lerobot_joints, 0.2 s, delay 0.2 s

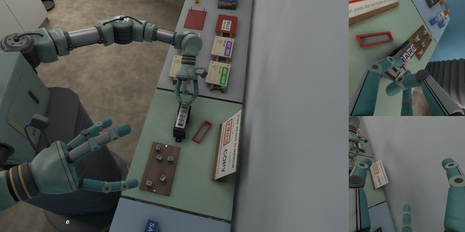R joints 2 113 38 140 -121 43 -54, 430 -219 528, 88 43 -20, 47 -82 32, 142, tips 0 -82 147, 71 41 147, -71 41 147. L joints 78 32 -80 52 -78 97 -129, 599 147 134, -15 -76 -63, -30 -57 76, 28, tips 0 -28 102, 17 -9 147, -17 -9 147. Torso joints 350. Camera 527 -412 959, 3 51 -86, 100 -6 0
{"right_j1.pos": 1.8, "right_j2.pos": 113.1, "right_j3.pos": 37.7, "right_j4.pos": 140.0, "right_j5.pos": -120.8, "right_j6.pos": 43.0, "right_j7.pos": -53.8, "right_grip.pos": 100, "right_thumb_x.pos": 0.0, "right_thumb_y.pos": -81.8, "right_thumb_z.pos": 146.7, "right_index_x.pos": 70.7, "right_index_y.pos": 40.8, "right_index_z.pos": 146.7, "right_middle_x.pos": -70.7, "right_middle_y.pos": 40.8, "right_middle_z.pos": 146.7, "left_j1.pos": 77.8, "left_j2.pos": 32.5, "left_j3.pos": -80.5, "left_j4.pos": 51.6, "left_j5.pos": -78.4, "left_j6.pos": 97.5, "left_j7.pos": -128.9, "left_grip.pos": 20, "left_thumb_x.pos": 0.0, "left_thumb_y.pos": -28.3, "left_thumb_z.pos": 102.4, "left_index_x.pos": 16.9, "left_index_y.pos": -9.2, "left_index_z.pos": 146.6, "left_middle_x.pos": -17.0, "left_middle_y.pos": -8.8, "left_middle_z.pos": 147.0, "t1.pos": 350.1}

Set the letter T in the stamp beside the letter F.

{"right_j1.pos": 1.8, "right_j2.pos": 113.1, "right_j3.pos": 37.7, "right_j4.pos": 140.0, "right_j5.pos": -120.8, "right_j6.pos": 43.1, "right_j7.pos": -53.8, "right_grip.pos": 100, "right_thumb_x.pos": 0.0, "right_thumb_y.pos": -81.8, "right_thumb_z.pos": 146.7, "right_index_x.pos": 70.7, "right_index_y.pos": 40.8, "right_index_z.pos": 146.8, "right_middle_x.pos": -70.7, "right_middle_y.pos": 40.8, "right_middle_z.pos": 146.8, "left_j1.pos": 76.4, "left_j2.pos": 31.5, "left_j3.pos": -80.6, "left_j4.pos": 49.7, "left_j5.pos": -78.4, "left_j6.pos": 97.1, "left_j7.pos": -130.7, "left_grip.pos": 10, "left_thumb_x.pos": 0.0, "left_thumb_y.pos": -28.3, "left_thumb_z.pos": 102.0, "left_index_x.pos": 11.0, "left_index_y.pos": -8.5, "left_index_z.pos": 144.5, "left_middle_x.pos": -10.4, "left_middle_y.pos": -8.1, "left_middle_z.pos": 144.5, "t1.pos": 350.1}
